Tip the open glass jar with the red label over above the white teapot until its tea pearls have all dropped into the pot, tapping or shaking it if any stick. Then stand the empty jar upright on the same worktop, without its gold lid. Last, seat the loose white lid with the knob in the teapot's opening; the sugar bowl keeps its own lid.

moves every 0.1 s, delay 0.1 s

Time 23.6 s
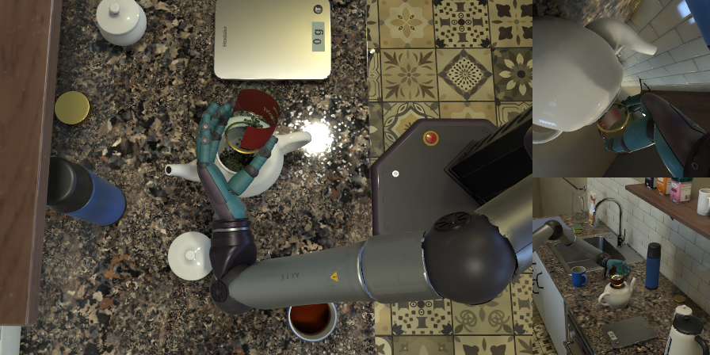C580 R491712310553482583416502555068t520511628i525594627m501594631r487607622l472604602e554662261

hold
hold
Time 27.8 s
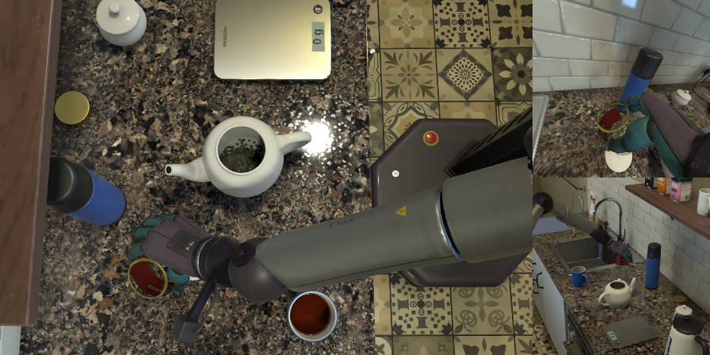C580 R458717257472591471420495560068t519511628i525594627m501594631r487607622l472604602e567621275

R484517473478500516500
R483519470478500516500
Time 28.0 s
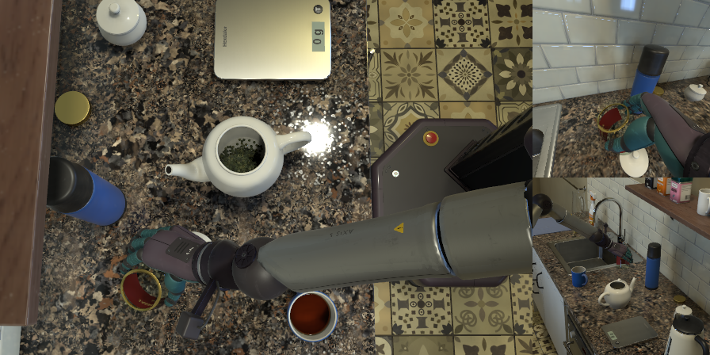C580 R455720253465585460421496561068t519511628i525594627m501594631r487607622l472604602e567625269

R481522468479500516500
R479528465480500515500
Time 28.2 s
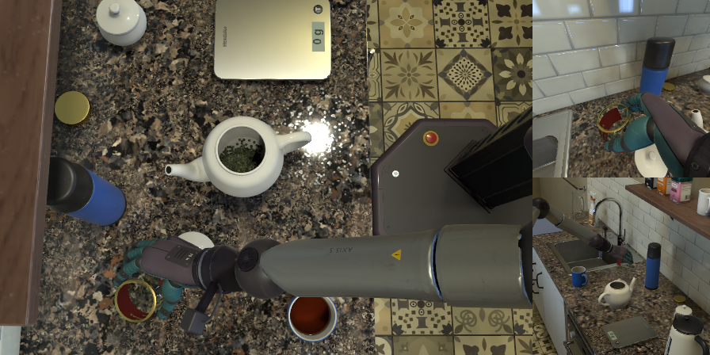C580 R452723248458576451421497562068t519511627i525594627m501594631r487607622l472604602e568632259

R479535465482500514500
R484539470486500511500e504589464
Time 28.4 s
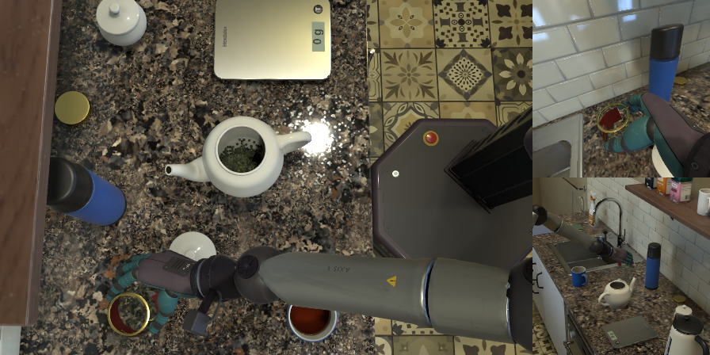C580 R448727242452567443422497562068t519511627i525594627m501594631r487607622l472604602e569644250

R489538479491500508500e503575477
R495530488495500505500e502555487
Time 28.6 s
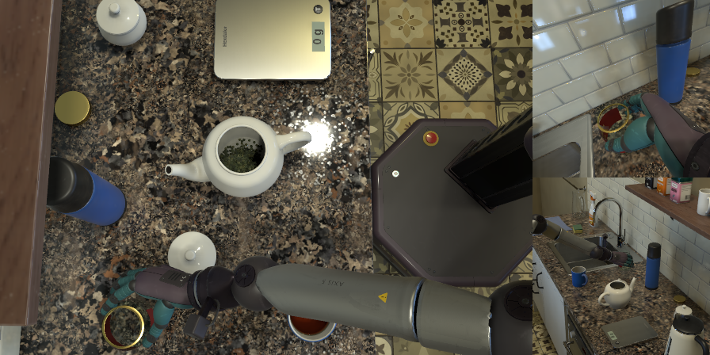C580 R445733237449559438422497562068t519511627i525594627m501594631r487607622l472604602e569657244

R498522495
hold
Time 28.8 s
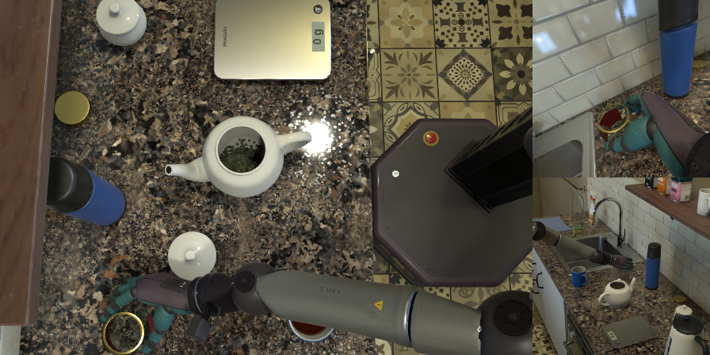C580 R444738235448556436421497562068t519511627i525594627m501594631r487607622l472604602e570667241

R501506501
hold
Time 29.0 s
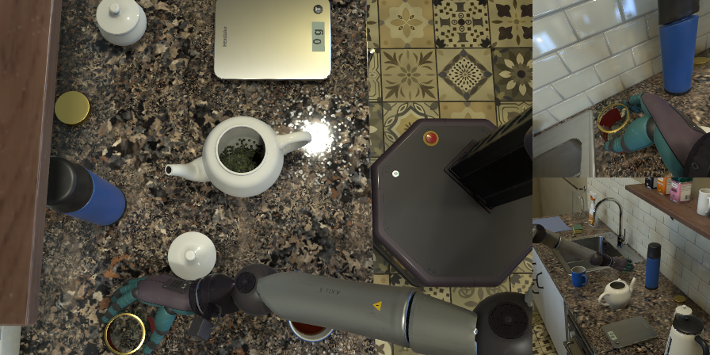C580 R444740234447556436422497562068t519511627i525594627m501594631r487607622l472604602e570671240

hold
R501501502t500524498i500488501m500491500
Rt500508500i500496501m500497500
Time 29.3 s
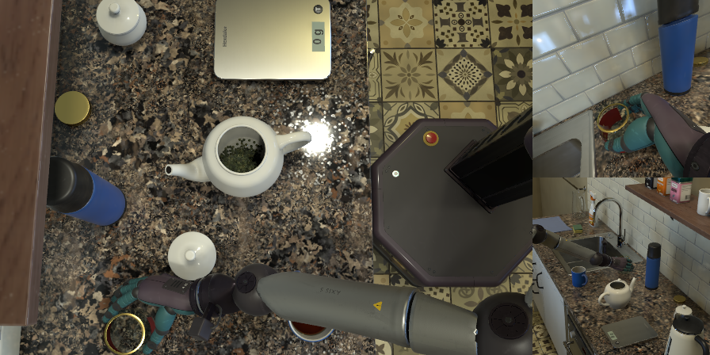C580 R444740234447556436422497562068t519511628i525594627m501594631r487607622l472604602e570672240

R502501502t500499500i500501500m500499500
R502500503t499497500i500503500m500499500
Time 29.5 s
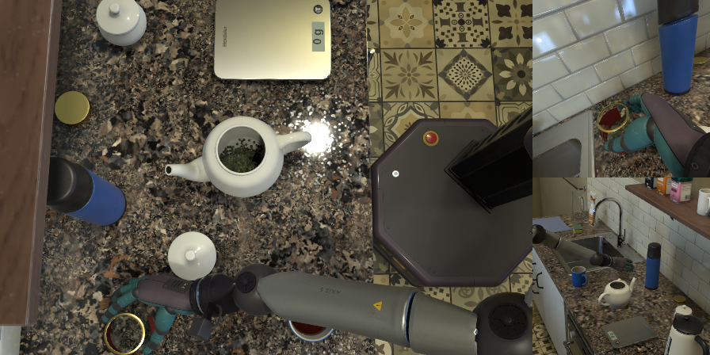C580 R444740234447556436422497562070t520510627i526595627m501595631r487607622l472604602e570672240

Rt499497500i500502500m500499500
R503498503
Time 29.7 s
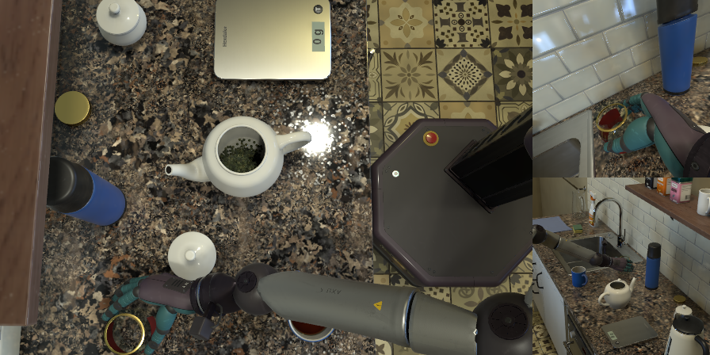C580 R444741235447556436422497562073t520508627i526597627m501594631r487607622l472604602e570672240

R506495506
R511490511
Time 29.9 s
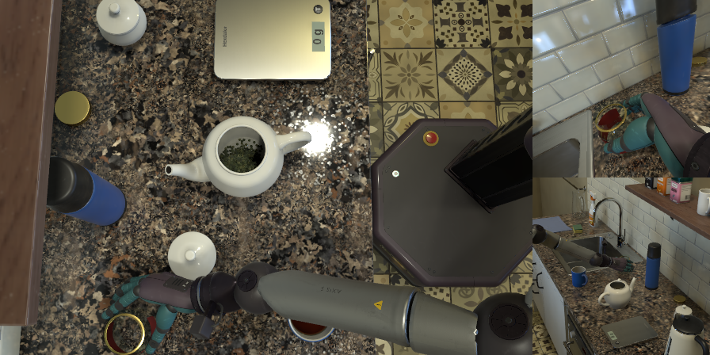C580 R445741235447556436422497562074t519507627i526598627m501594631r487607622l472604602e570672240

R518484520500501499500
R526478528500503499500t498490498i498505499m501506498e513472492
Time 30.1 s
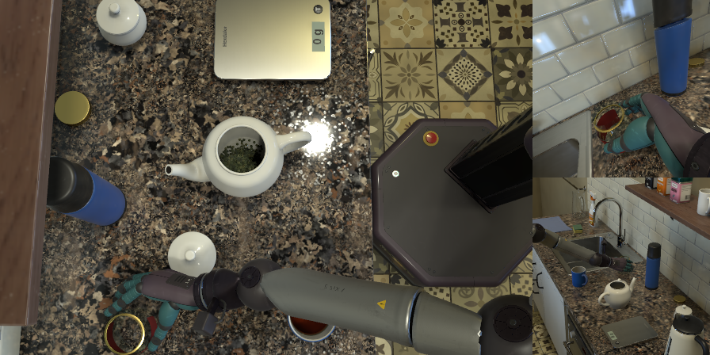C580 R446739237447556436422497562074t519507627i526598627m501594631r487607622l472604602e571670239

R535475535501507497500t497486497i497506498m502509496e522464488
R543474539502512495500t497486497i497507498m502510496
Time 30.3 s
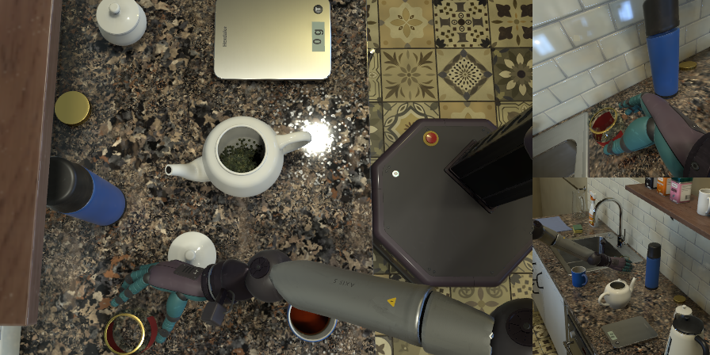C580 R450736241446556437423497564081t518502627i525599626m502597629r487607622l472604602e573666238

R545478536503517493500t498490497i498506498
R543484532504520492500i498505498m501504498
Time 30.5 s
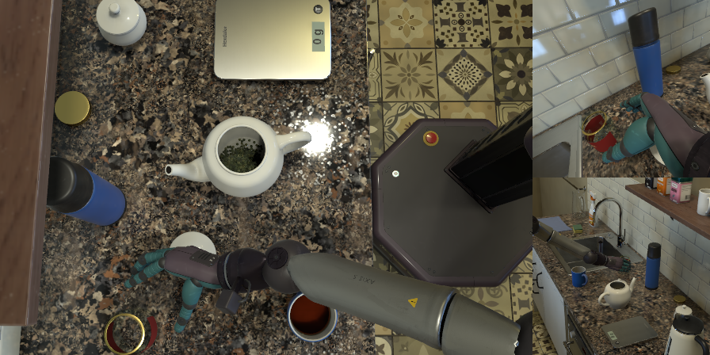C580 R457732248444558442427498569095t517493625i523602625m503603627r487607622l472604602e577660236

R538491526504522491500t499497499
R533495521505523490500
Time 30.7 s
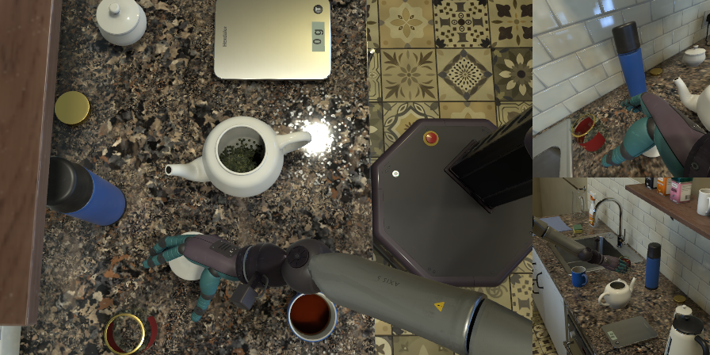C580 R463729253440562449435500576096t516490623i521604625m504605626r487607622l472604602e582653234

R530498518505523490500t499499500
R528499516505523490500
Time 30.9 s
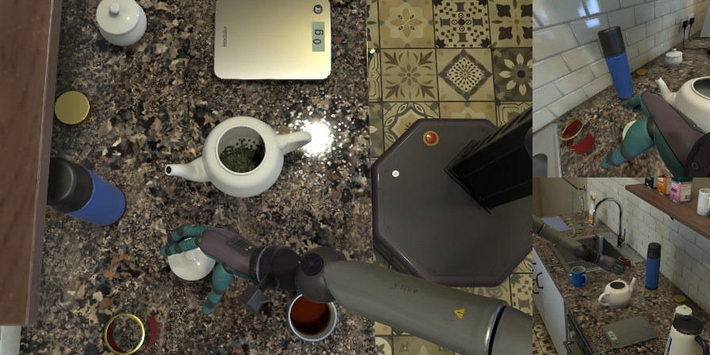C580 R468729257438566458445501584096t516488623i521602625m504606625r487607622l472604602e586649233

R526499515504522490500
R525499513504521491500
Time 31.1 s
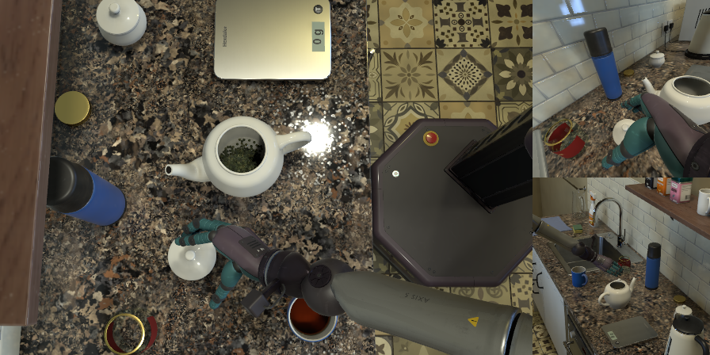C580 R472729260437571468456501590096t515488623i521602625m504606625r487607622l472604602e589646232

R522499512504519492500
R518500509503515494500e504494500
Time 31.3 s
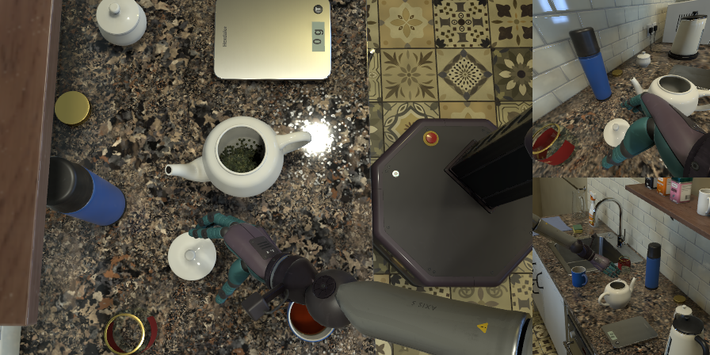C580 R476729262437574477466501594096t515488623i521602625m504606625r487607622l472604602e591644232

R512500506502510496500
R506500504
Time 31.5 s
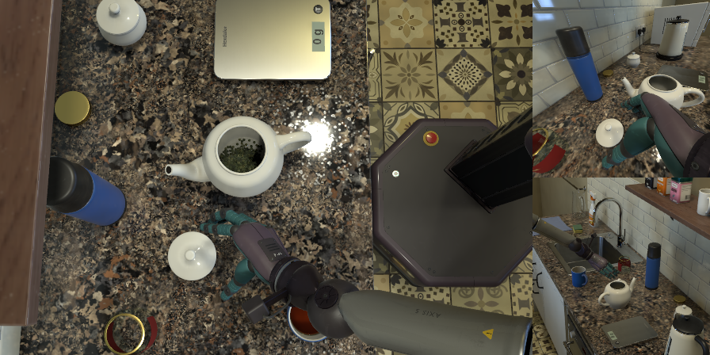C580 R479729263438577483474500597096t515488623i521602625m504606625r487607622l472604602e593643232

hold
hold
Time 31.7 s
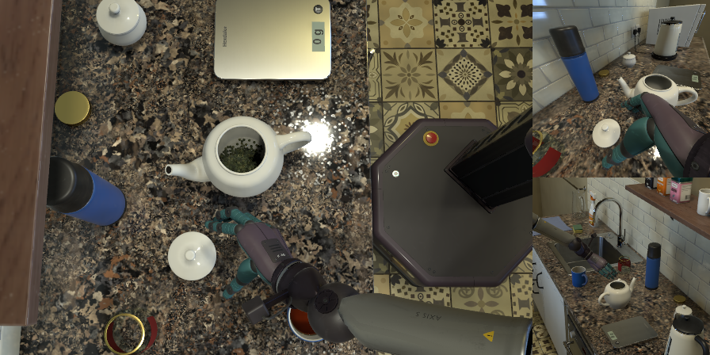C580 R480729264438577485477500597096t515488623i521602625m504606625r487607622l472604602e593642232

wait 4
R500500502
hold
hold
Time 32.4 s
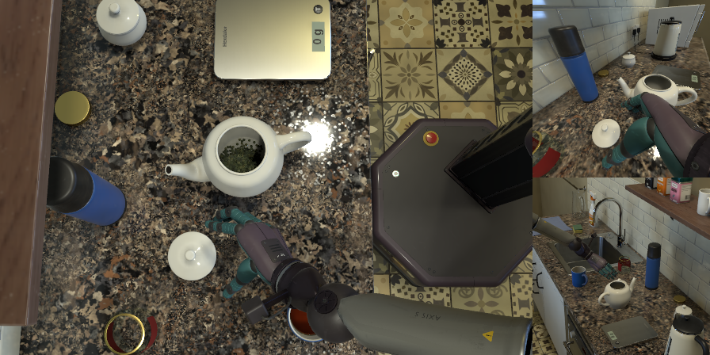C580 R480729264438577486477500597096t515488623i521602625m504606625r487607622l472604602e593642232

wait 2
R500499501i499504499m500494500r500499500
Ri497504499m500467495r500480501l501492504
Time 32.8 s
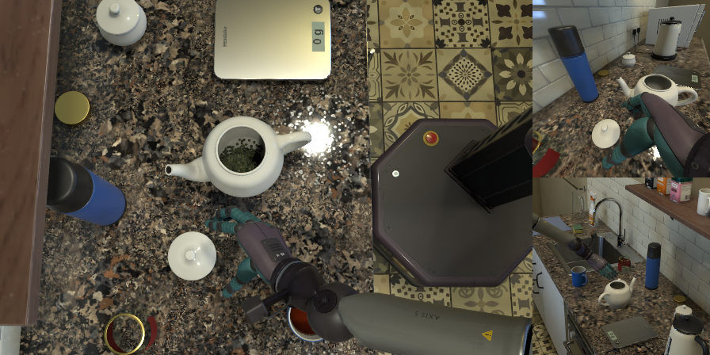C580 R480729264438577486477500597096t515488623i521602625m504606625r487607622l472604602e592642232

Ri496503499m501445473r501448487l503463506
Ri496500500m502449457r502438457l507439486
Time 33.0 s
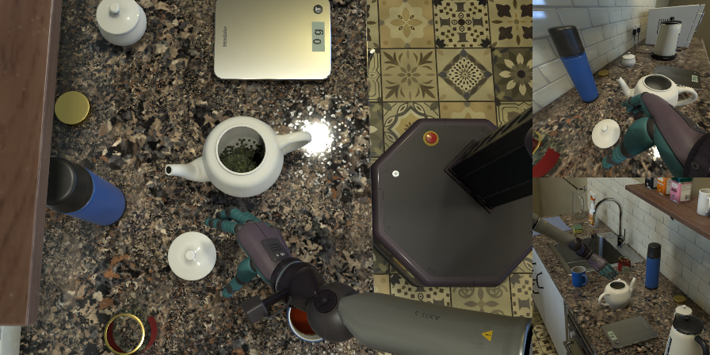C580 R480729264438577486477500597096t515488623i520605624m504594625r487601622l472603603e592642232

Rm501473461r502459447l506447460
Rm500492480l504474456
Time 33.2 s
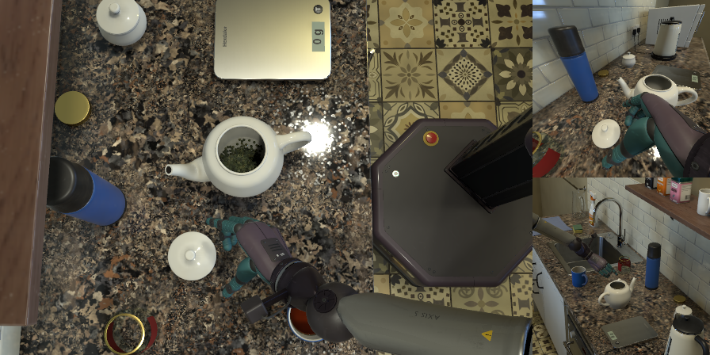C580 R480729264438577486477500597075t515488623i517605624m505551599r488553606l475564607e592642232

Rm501498493r501499488l500497474
Rm501500494r500500498l500500492
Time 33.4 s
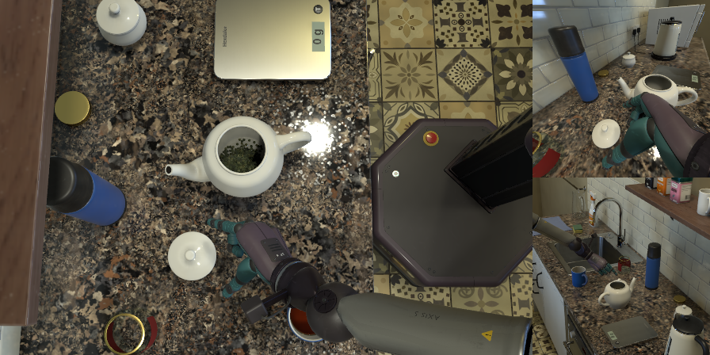C580 R480729264438577486477500597071t515488623i516604624m506544580r490540571l479538571e592642232

R499501501t500505501i499495501r500500497l501501495
R493506503t500511501i499488501
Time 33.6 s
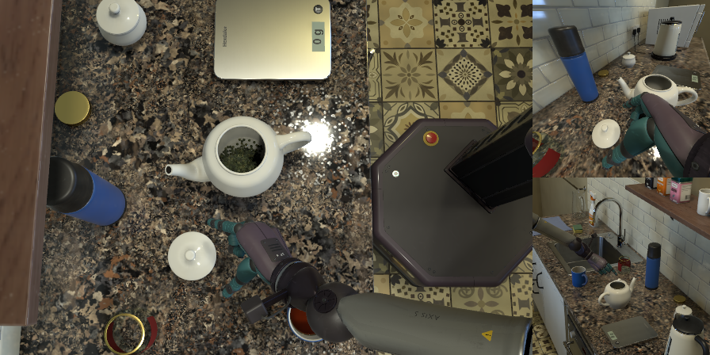C580 R480729264438577486477500597070t515488623i516604624m506543577r490540570l478539563e592642232

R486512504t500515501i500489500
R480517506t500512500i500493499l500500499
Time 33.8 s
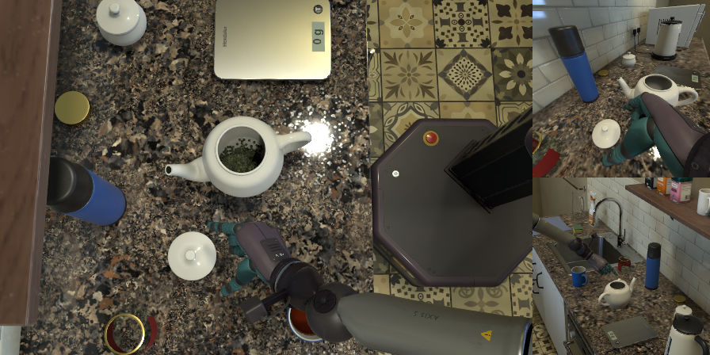C580 R479730264438577486477500597062t515494624i515597626m507544574r490540567l479539560e592643232

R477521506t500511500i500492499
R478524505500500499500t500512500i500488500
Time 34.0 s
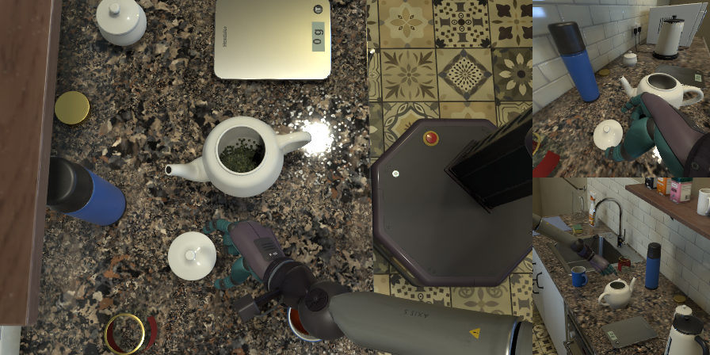C580 R476732265438577486477500597049t515503625i515590625m507544574r490540566l479539560e589645233

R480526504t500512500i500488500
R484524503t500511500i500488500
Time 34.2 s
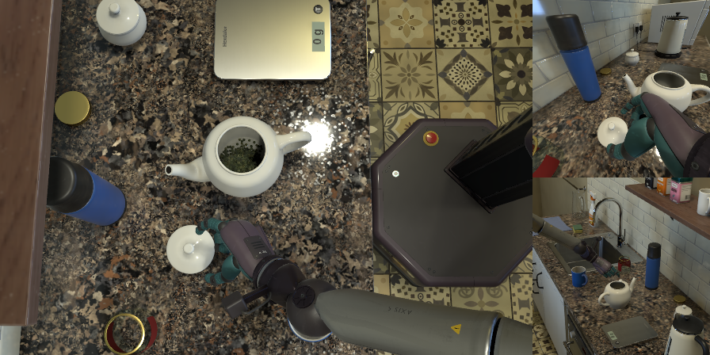C580 R473736266439578486477500597039t515509625i515584625m507544574r490540566l479539560e585649233

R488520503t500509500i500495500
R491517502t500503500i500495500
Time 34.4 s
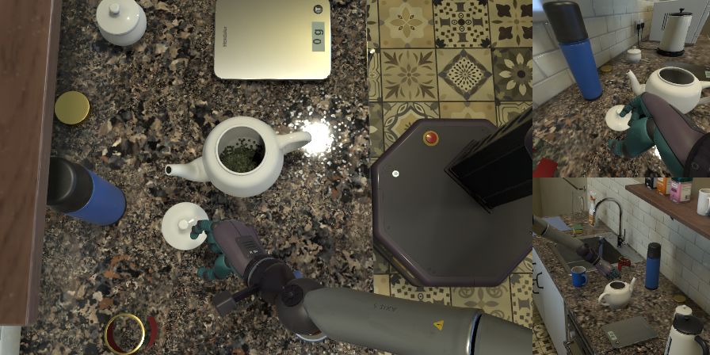C580 R470740266439578486477500597028t515517625i515576625m507544574r490540566l479539560e582653234

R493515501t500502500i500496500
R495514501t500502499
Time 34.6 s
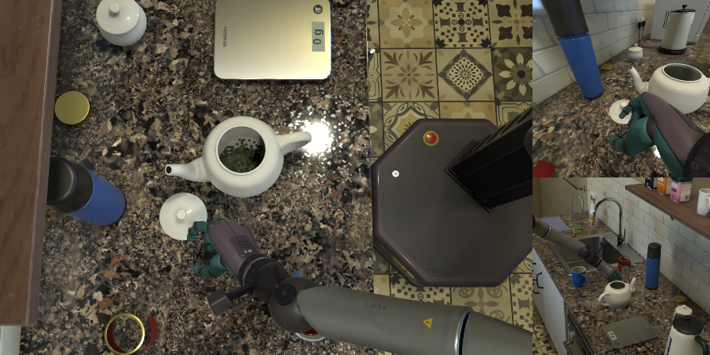C580 R468743266439578486477500597023t515521625i515574625m507544574r490540566l479539560e580655235

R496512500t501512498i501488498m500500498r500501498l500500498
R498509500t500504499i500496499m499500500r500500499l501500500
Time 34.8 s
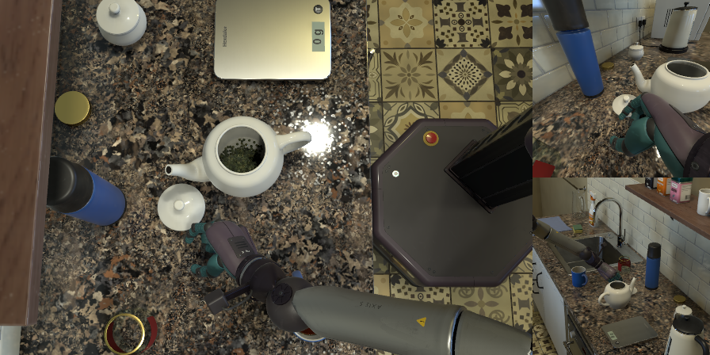C580 R467745266439578486477500597021t515522624i515571625m507544574r490540566l479539560e579658235

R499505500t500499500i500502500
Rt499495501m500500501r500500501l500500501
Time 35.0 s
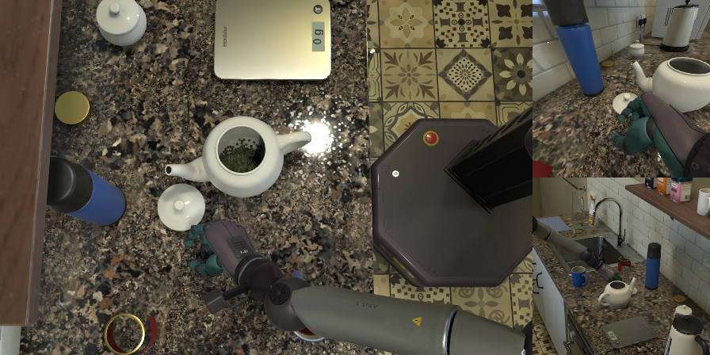C580 R466747266439578486477500597011t516528623i516564624m506544573r490540565l479539559e578659235

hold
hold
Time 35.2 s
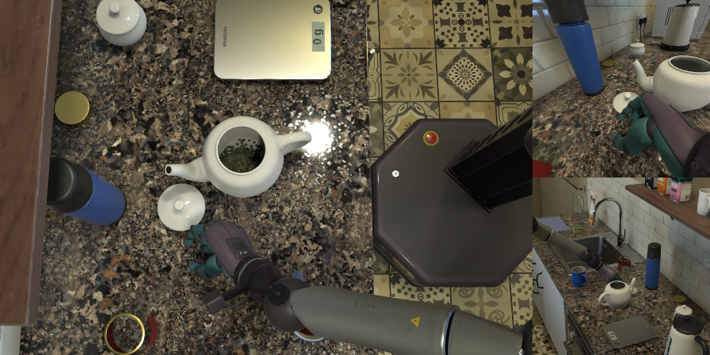C580 R466748266439578486477500597017t515525624i516569625m506544574r490540566l479539559e578660235

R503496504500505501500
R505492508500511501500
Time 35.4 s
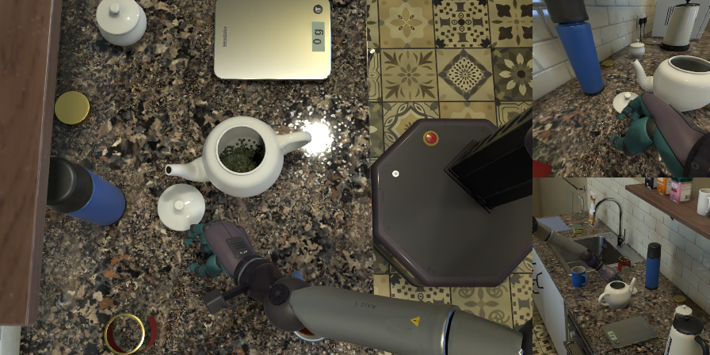C580 R466748266439578486477500597018t515523624i516570625m506544574r490540566l478539560e578660235

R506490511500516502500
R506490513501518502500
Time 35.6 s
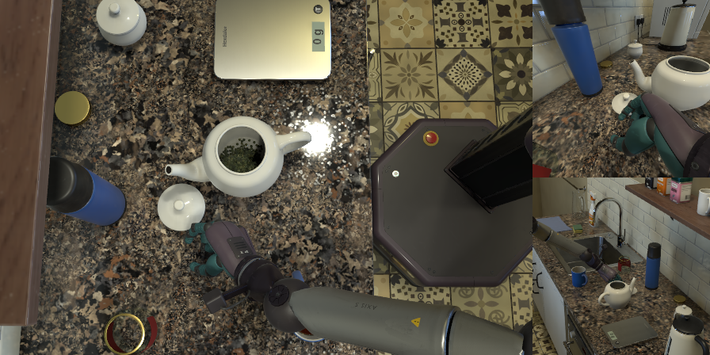C580 R467747267438578488481500598019t515523624i516570625m506544574r490540566l478539560e579660235

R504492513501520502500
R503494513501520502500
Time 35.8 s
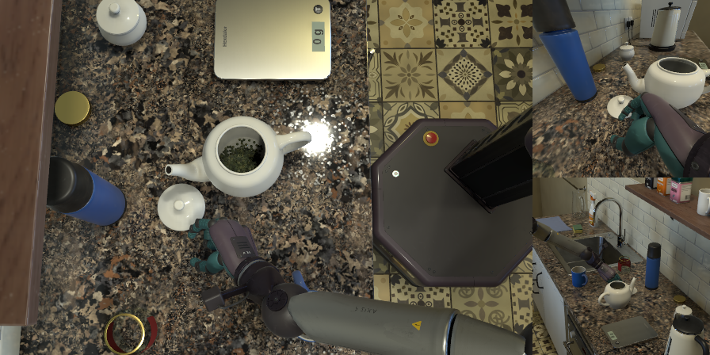C580 R467746269437577494491500600019t515523624i516570625m506544574r490540566l478539560e579661234

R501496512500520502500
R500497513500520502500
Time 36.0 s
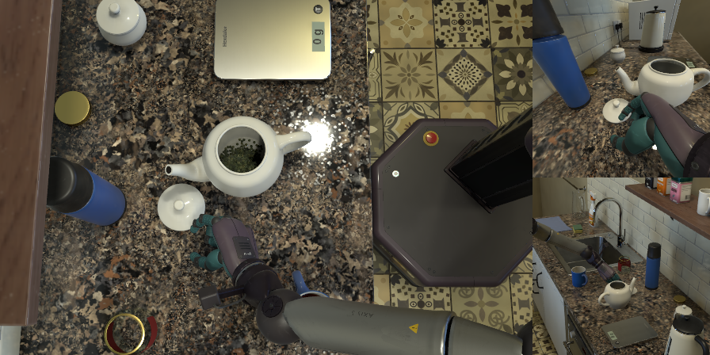C580 R468745271435576502502499600019t515523624i516570625m506544574r490540566l478539560e578662234

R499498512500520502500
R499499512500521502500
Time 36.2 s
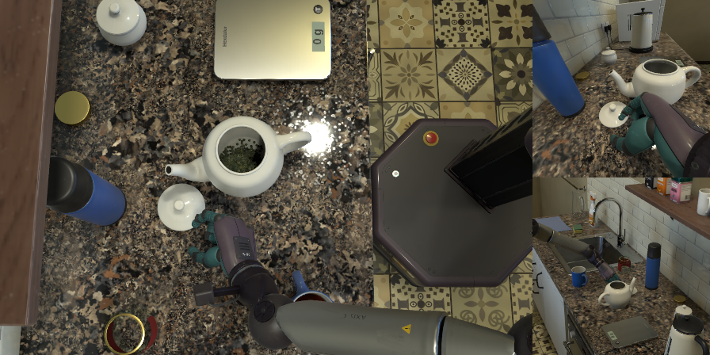C580 R468744273435576509513499599019t515523624i515570625m506544574r490540566l478539560e577664235

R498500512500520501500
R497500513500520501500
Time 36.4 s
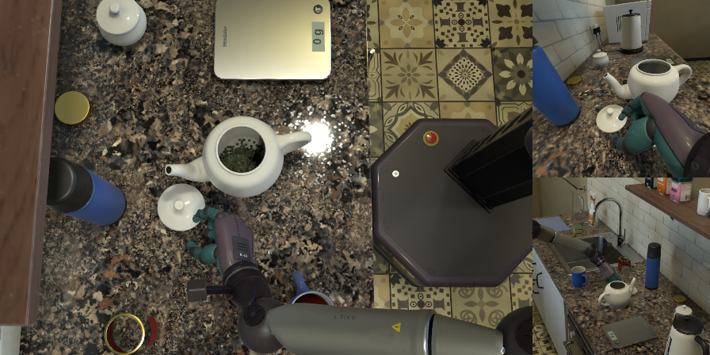C580 R468744275436575516524499597019t515523624i516570625m506544574r490540566l478539560e574667237

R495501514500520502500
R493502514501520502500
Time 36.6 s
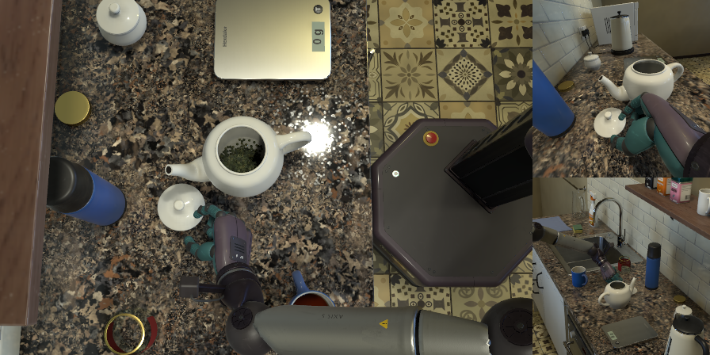C580 R467744277438575523534499594019t515523624i516570625m506544574r490540566l478539560e571669239

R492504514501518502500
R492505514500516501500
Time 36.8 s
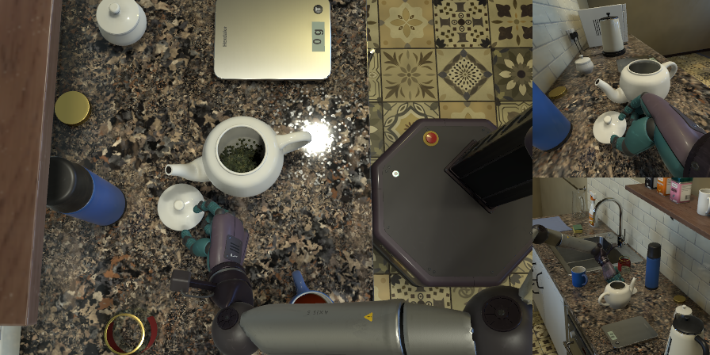C580 R466744280440574530545500589019t515523624i516570625m506544574r490540566l478539560e567673243

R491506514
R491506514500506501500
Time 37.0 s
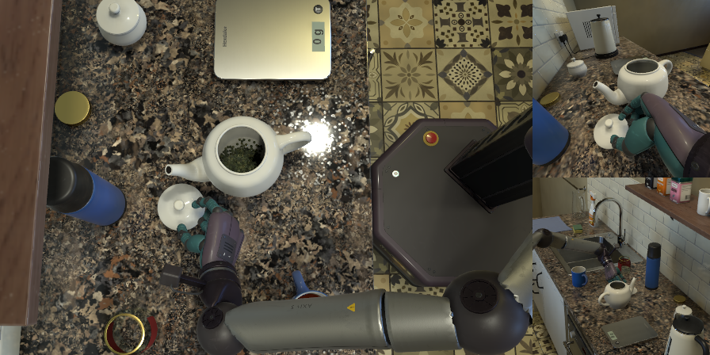C580 R465745282442573536553499585019t515523624i516570625m506544574r490540566l478539560e563677248

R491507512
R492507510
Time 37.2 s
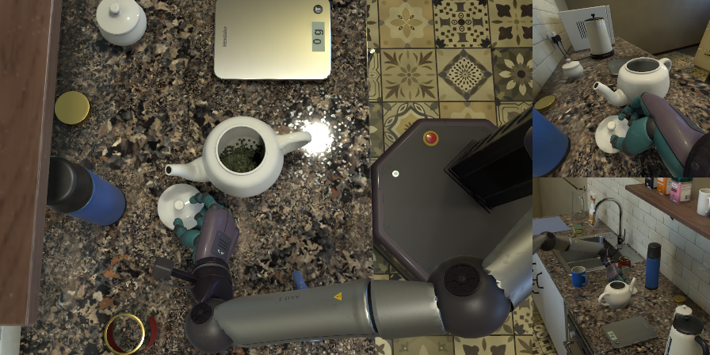C580 R463746284444573539557500582019t515523624i515570625m506544574r490540566l478539560e560679252

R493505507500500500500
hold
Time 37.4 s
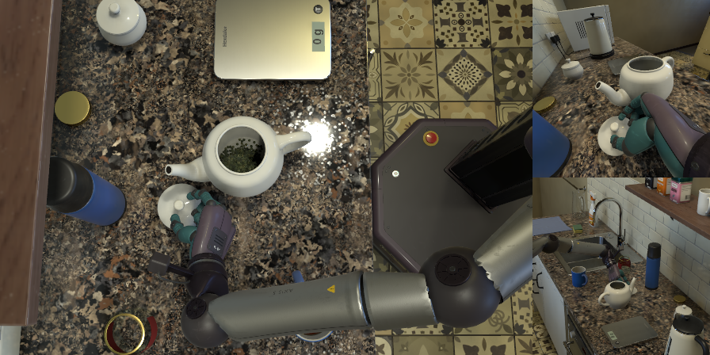C580 R462747286444573540558500582019t515523624i515570625m506544574r490540566l478539560e558681254

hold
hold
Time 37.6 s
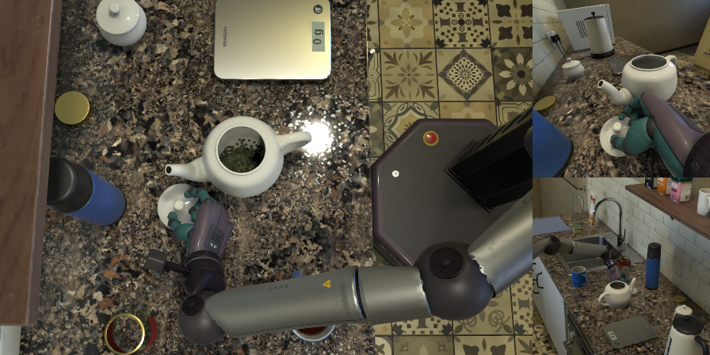C580 R461748287444573540557500582019t515523624i515570625m506544574r490540566l478539560e557683256

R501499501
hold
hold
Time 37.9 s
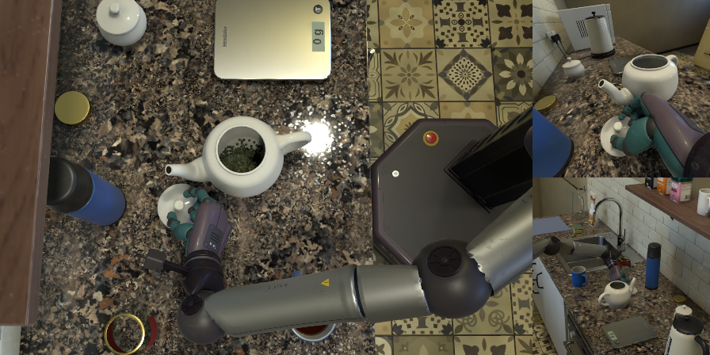C580 R460748287444573539557500582019t515523624i515570625m506544574r490540566l478539560e557683256

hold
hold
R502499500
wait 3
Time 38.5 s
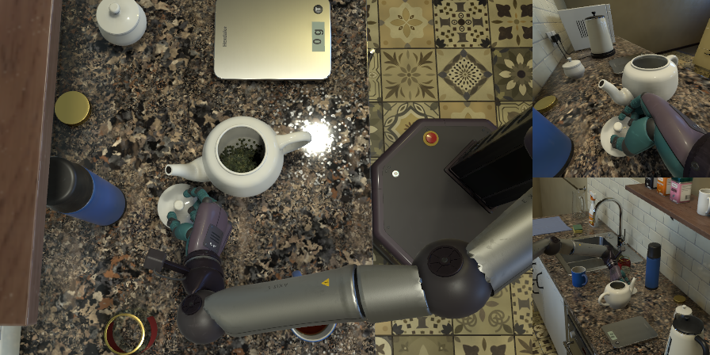C580 R460748287444573539557500582019t515523624i516570625m506544574r490540566l478539560e557683256

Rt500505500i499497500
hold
